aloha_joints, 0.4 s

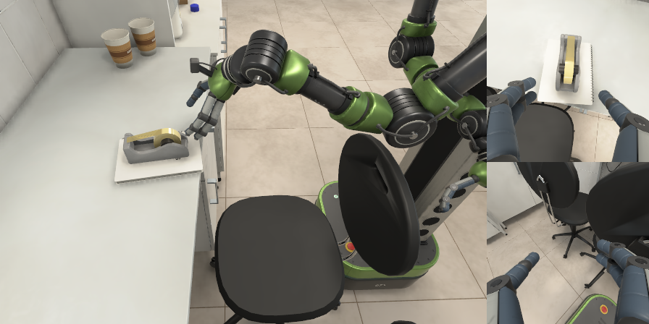R joints -98 2 92 -2 -30 117, 91 355 850, 52 63 -57, 77 -63 0, 87, tips 0 -53 145, 12 52 147, -12 51 147. L joints -1 25 96 34 -77 91, 739 162 1015, 64 9 -76, 15 -99 0, 95, tips 0 57 145, 12 -56 147, -12 -56 147. Torso joints 626. Camera 641 719 1463, -3 -67 -74, -100 3 0
[-0.022, 0.429, 1.680, 0.598, -1.352, 1.584, 0.75, 0.000, 0.057, 0.145, 0.012, -0.056, 0.147, -0.012, -0.056, 0.147, -1.703, 0.028, 1.603, -0.043, -0.515, 2.037, 0.69, 0.000, -0.053, 0.145, 0.012, 0.052, 0.147, -0.012, 0.051, 0.147, 0.626]

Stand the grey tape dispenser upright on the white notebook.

[-0.027, 0.412, 1.732, 0.591, -1.382, 1.609, 0.76, 0.000, 0.057, 0.145, 0.012, -0.056, 0.146, -0.012, -0.056, 0.146, -1.703, 0.029, 1.603, -0.043, -0.515, 2.036, 0.69, 0.000, -0.053, 0.145, 0.012, 0.051, 0.147, -0.012, 0.051, 0.146, 0.626]
